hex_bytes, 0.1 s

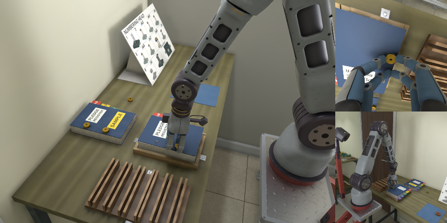R 53 666 610, -8 100 0, -1 0 -100, 18, tips 18 -17 147, 18 17 147, -18 6 142, -18 -5 142. Base. Camera 747, 3 65 76, 100 -5 0

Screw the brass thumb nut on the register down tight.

8087CD8008257EFA46F93800800800800800800800800800800800800800800800
